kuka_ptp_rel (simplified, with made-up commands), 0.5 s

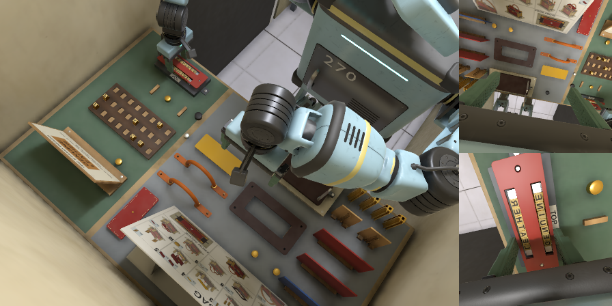R joints 65 101 -95 122 74 -52 -66, 215 -496 46, 1 3 -100, 100 1 1, 57. L joints 117 -2 -81 65 -78 104 -109, 459 -60 398, 0 0 -100, 0 -100 0, 110. Torso joints 505. Base. Camera 726 27 1115, -33 -17 -93, -63 77 9

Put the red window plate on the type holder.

R: PTP_REL {A1 -0.71, A2 -1.15, A3 -0.71, A4 -1.07, A5 -0.87, A6 1.26, A7 0.55}
R: GRIP(47.2)
